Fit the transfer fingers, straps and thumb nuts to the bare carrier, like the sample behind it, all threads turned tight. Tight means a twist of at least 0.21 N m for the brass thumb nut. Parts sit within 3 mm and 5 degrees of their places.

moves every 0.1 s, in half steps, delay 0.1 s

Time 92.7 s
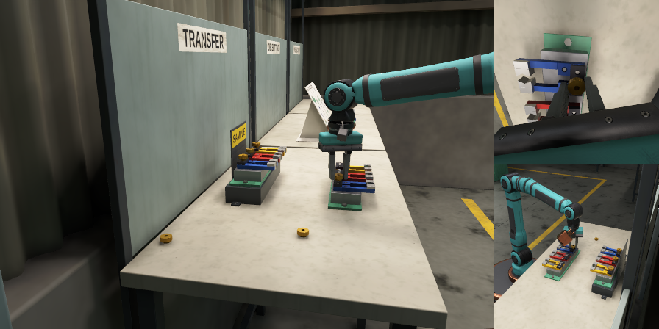C515 R563586521500600500400500504027

R502500499499636498500
R502500499500636500500
R502500499500638500500
R502500499500638500500
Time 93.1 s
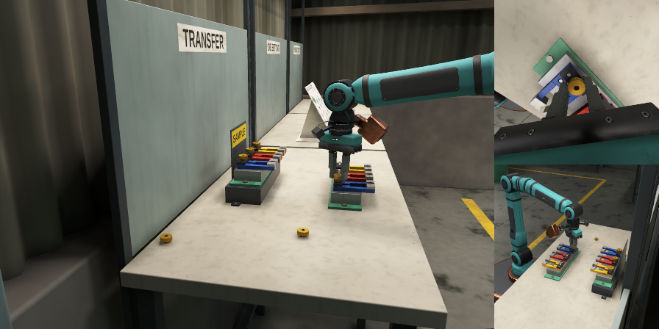C515 R563586521500600500436500577027

R502500499500636500500
R502500499500628500500
R502500499500590500500
R502500499500546500500
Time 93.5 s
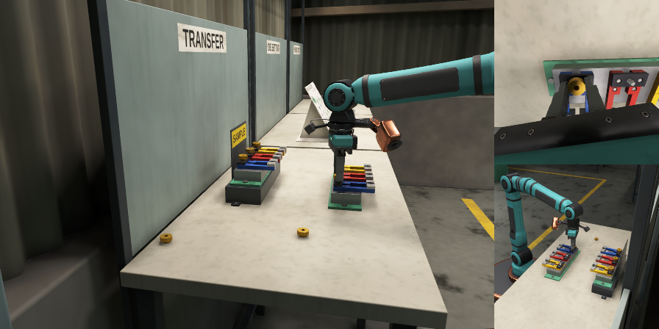C515 R563586521500600500513500599027

hold
hold
hold
R502500499500454500510
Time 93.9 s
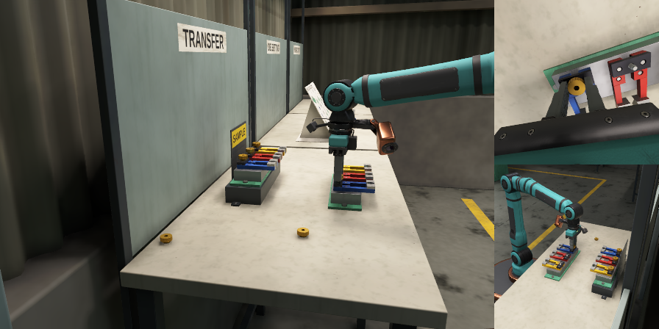C515 R563586521500600500533500595027

R502500499500408500500
R501498497500372500500
R501496497500366500500
R501496497500364500500
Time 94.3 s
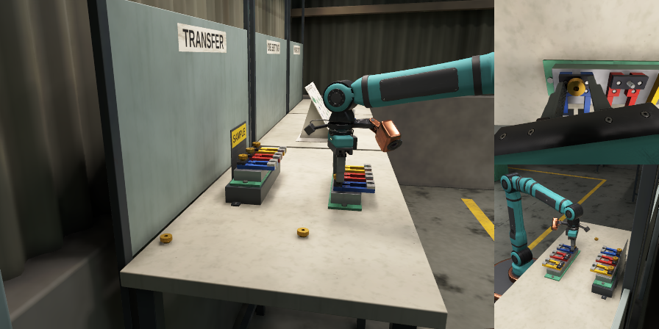C515 R563587521500600500489500599037

R502498499500364500500
R504498499500364500500
R504498499501364502500
R503496497501364502500
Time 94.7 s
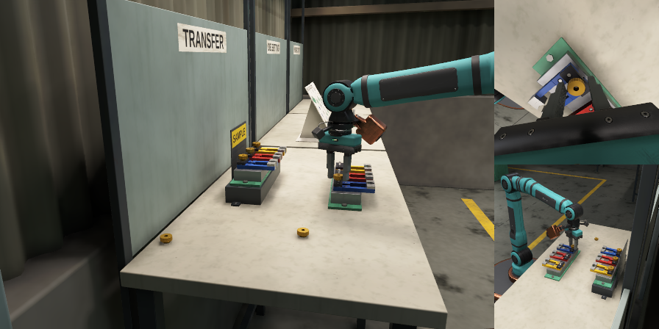C515 R563587521501600500419501558037

R501496497501364502500
R501496497502366499500
R502498499502366499500
R502498499501366502500
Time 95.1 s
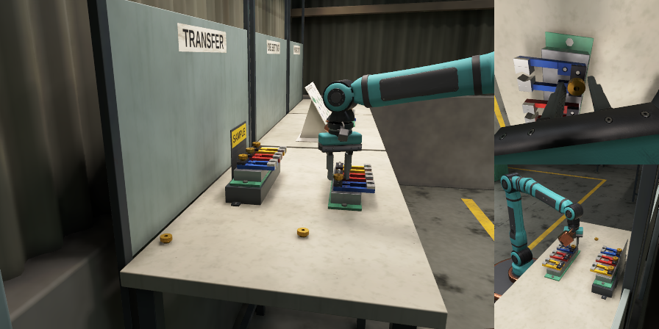C515 R563587521501600500402500479037

R502498499499364503500
R504498499499364503500
R504498499500364500500
R503496497500364500500
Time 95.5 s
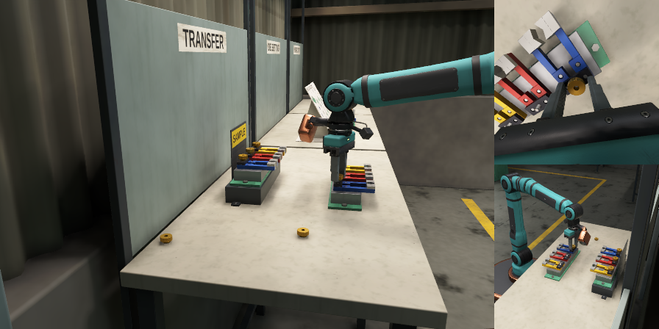C515 R563587521500600500450500413037

R501496497500364500500
R502496499500366500500
R502498499500366500500
R502498499498364501500
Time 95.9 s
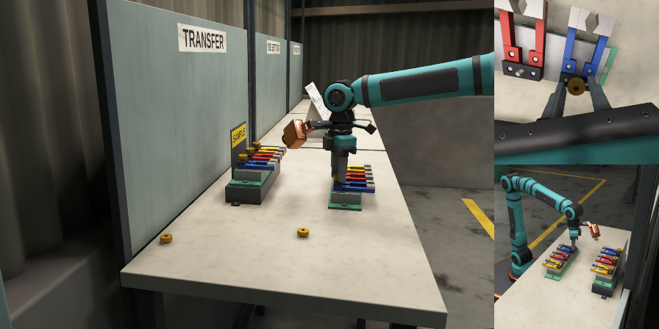C515 R563587521501600501531500405037

R501498497498364501500
R502498499498364501500
R502498499500366500500
R502496499500366500500
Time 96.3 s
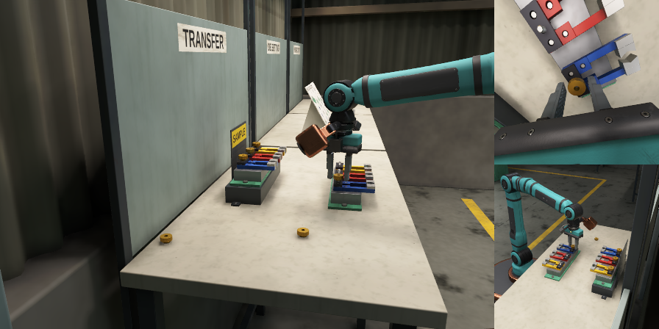C515 R563587521500600500592500460037

R501496497500364500500
R503496497499364498500
R503498497499372498500
R502498499499412498500
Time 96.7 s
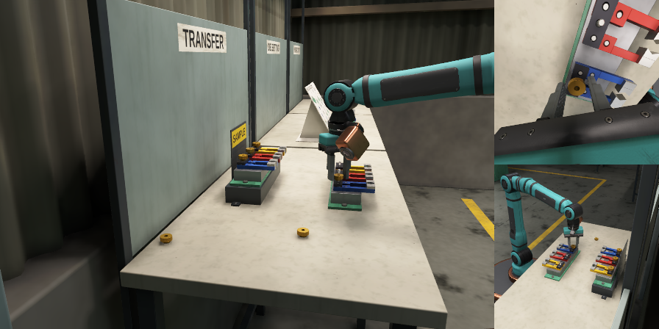C515 R563587521500600500591500541037

R502498499500456500500
hold
hold
hold
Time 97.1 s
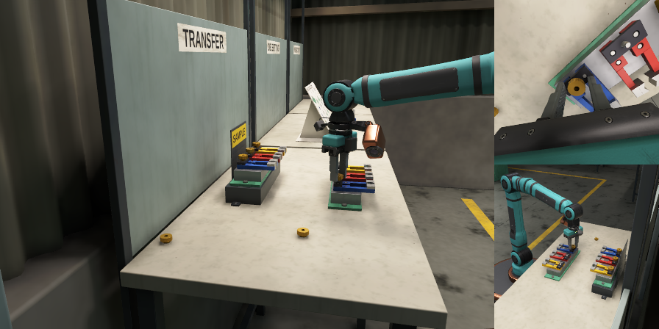C515 R563587521500600500568500573037

R501498497500546500463
R501498497500594500500
R502498499500628500500
R502498499500634500500
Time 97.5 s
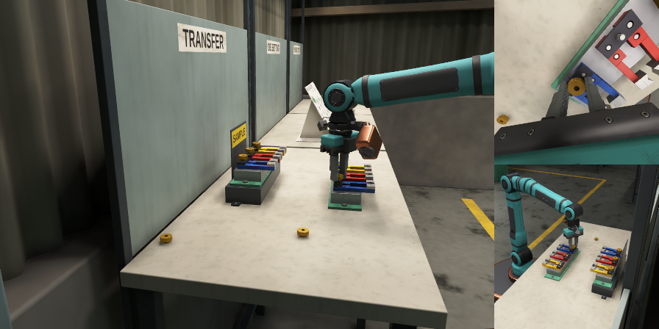C515 R563587521500600500584500555027

R502496499500636500500
R502496499500636500500
R502496499502636499500
R502496499502636499500
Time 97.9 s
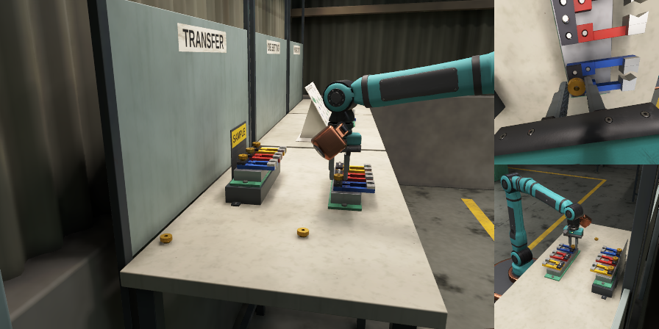C515 R563587521500600500597500475027

R502496499502636499500
R502496499503636501500
R502496499503634501500
R502496499503634501500
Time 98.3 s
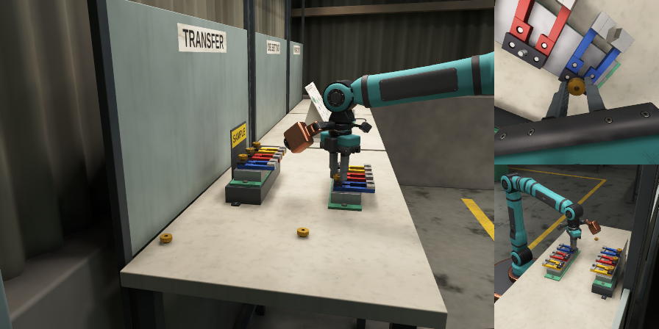C515 R563587521501600500546499411027

R502496499503636501500
R502496499502636499500
R502496499502636499500
R502496499502636499500
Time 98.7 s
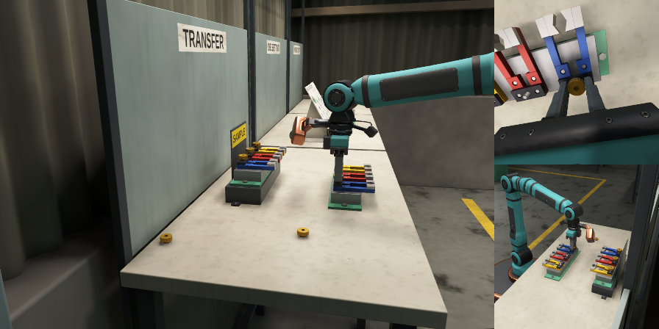C515 R563587521500600499465499406027

R502496499502636499500
R502496499502636499500
R502496499502634499500
R502496499502634499500
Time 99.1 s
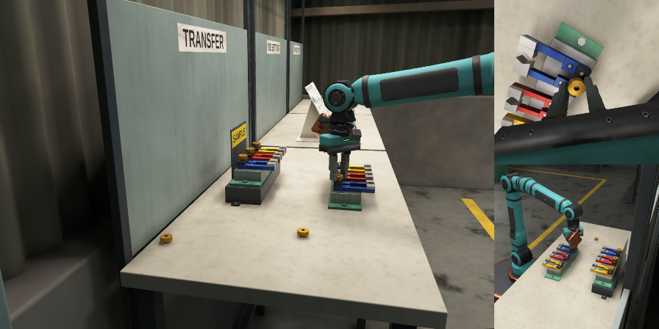C515 R563587521500600500407500464027

R502496499500636500500
R502496499500636500500
R502496499499636498500
R502496499499634498500
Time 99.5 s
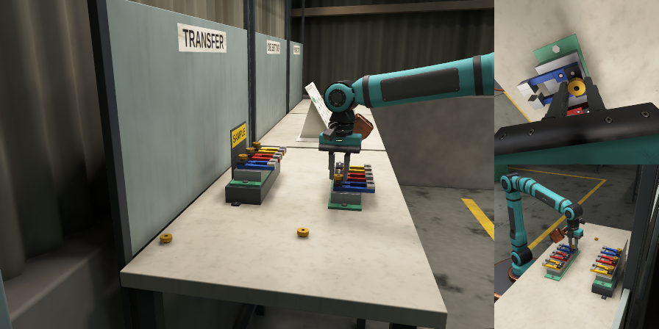C515 R563587521499600500411499545027

R502496499500636500500
R502496499500636500500
R502496499500636500500
R502496499500628500500
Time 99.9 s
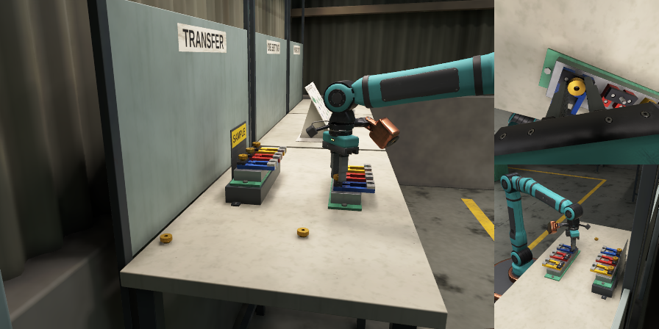C515 R563587521500600500473500596027

R502496499500588500500
R502494499500544500500
hold
hold
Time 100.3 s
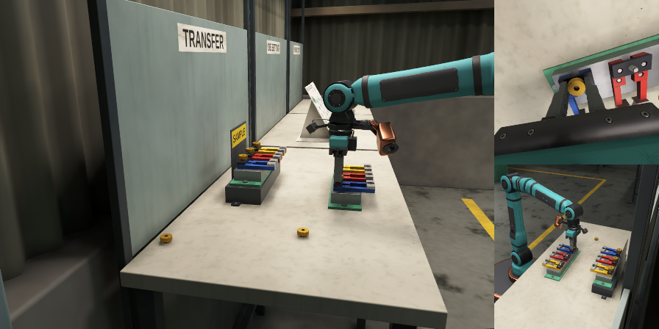C515 R563587521500600500532500595027

hold
R502494499500452500510
R502494499500406500500
R501496497500372500500
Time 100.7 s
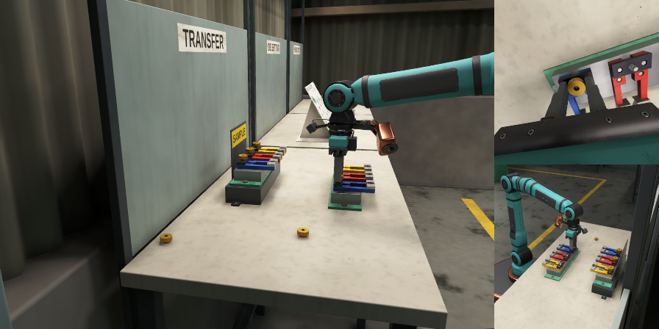C515 R563587521500600500527500596037

R501498497500366500500
R501498497500364500500
R503498497500364500500
R503498497500364500500
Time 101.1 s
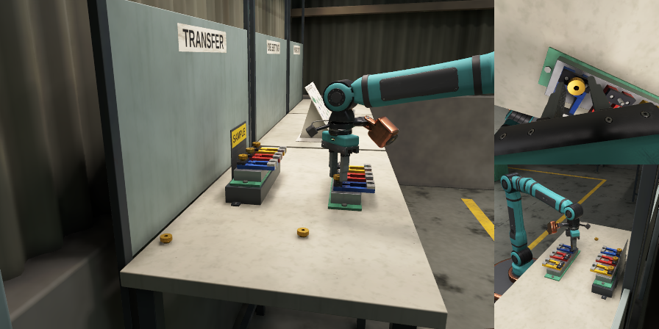C515 R563587521500600500450500586037

R504498499500364500500
R502498499501364502500
R502498499501364502500
R501498497501366502500
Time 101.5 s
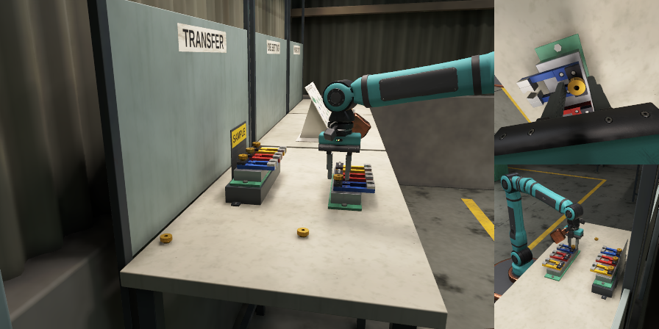C515 R563587521501600499402501520037

R501498497503366501500
R502498499501366502500
R504496499500364500500
R504496499500364500500
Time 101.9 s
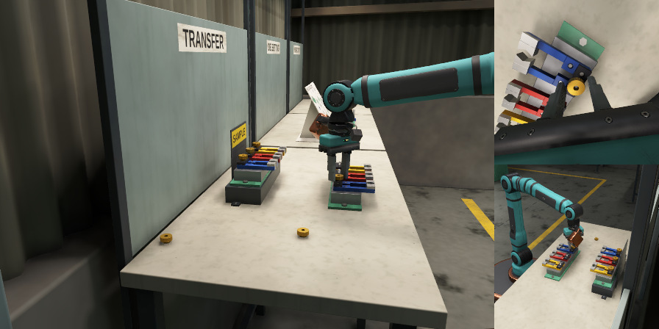C515 R563587521500600500419500441037

R501496497500364500500
R501498497501364502500
R502498499498364501500
R504498499498366501500
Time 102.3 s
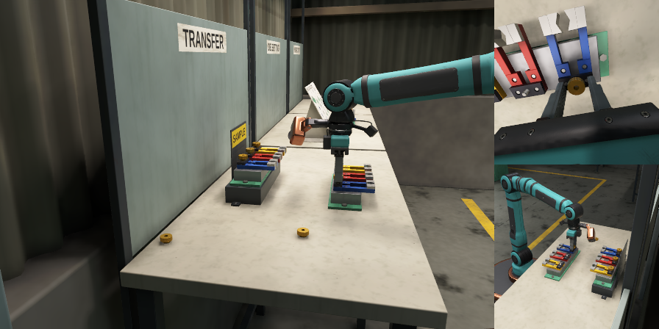C515 R563587521501600500490501400037

R502496499498366501500
R502496499500364500500
R502496499500364500500
R501498497500364500500
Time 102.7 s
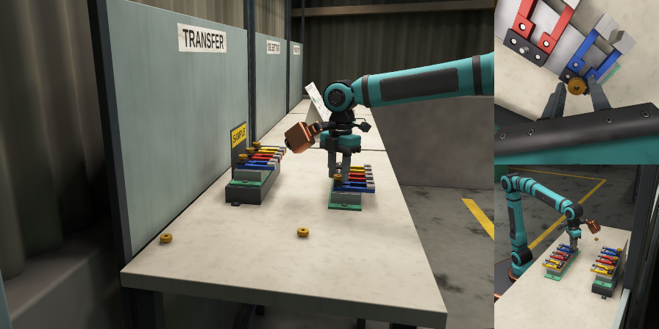C515 R563587521500600500567500426037

R501498497500366500500
R501498497500364500500
R504498499499364498500
R504498499499364498500
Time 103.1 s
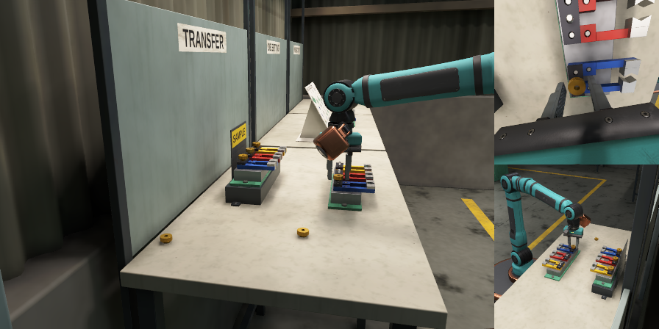C515 R563587521500600501600500500037

R502498499499372498500
R502496499500412500500
R501496497500456500500
hold
